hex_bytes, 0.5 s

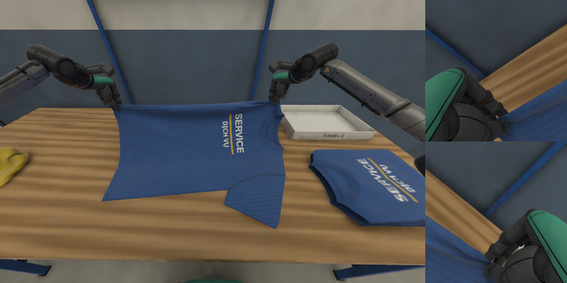R 246 263 546, -2 99 14, -8 -15 99, 2, tips 14 33 125, 21 50 125, 4 51 127, -13 49 122, -27 49 109. L -368 263 501, -2 99 14, 8 14 -99, 0, tips 15 -36 125, 22 -51 126, 3 -50 127, -12 -47 122, -27 -49 109. Base. Head 0 32. Camera 456, 0 67 74, 100 0 0

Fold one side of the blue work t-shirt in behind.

8008236DC7E87FD7FEFFF8008008008008008008008008008008008008008008008017E76E2800800800FFF800800800800800800800800800800800800800800800800800800800800
